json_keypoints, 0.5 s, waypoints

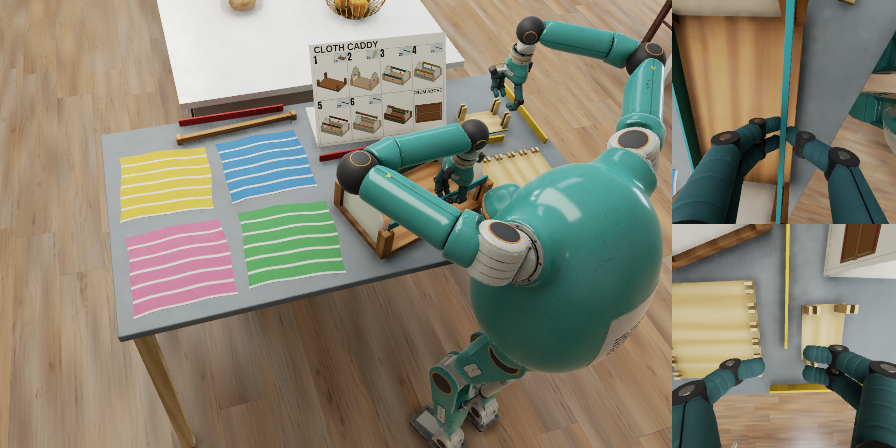R 443 -339 1028, 2 3 -100, 94 -34 0, 36, tips 0 -27 130, 12 26 131, -12 26 131. L 298 26 978, 9 -2 -100, -99 8 -9, 0, tips 0 8 145, 12 -9 146, -12 -9 146. Base. Camera -293 929 2090, 48 -42 -77, -62 -79 5
{"right": {"points": [441.0, -343.0, 1147.4, 416.4, -329.8, 1027.4, 469.4, -349.1, 1027.6], "thumb": [0.0, -27.4, 129.5], "index": [11.5, 26.4, 130.6], "middle": [-11.5, 25.8, 130.8]}, "left": {"points": [286.6, 27.9, 1097.3, 287.9, 26.9, 976.9, 307.8, 25.3, 978.8], "thumb": [0.0, 8.4, 144.7], "index": [11.5, -8.6, 146.1], "middle": [-11.5, -8.6, 146.1]}, "base": [0.0, 0.0, 0.000]}

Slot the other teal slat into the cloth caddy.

{"right": {"points": [441.0, -343.1, 1147.4, 416.6, -329.9, 1027.4, 469.2, -349.1, 1027.6], "thumb": [0.0, -27.5, 129.5], "index": [11.5, 26.7, 130.4], "middle": [-11.5, 25.9, 130.7]}, "left": {"points": [286.6, 27.9, 1090.1, 287.9, 26.9, 969.7, 307.7, 25.2, 971.6], "thumb": [0.0, -12.1, 132.6], "index": [11.5, 9.1, 137.4], "middle": [-11.5, 9.1, 137.4]}, "base": [0.0, 0.2, 0.000]}
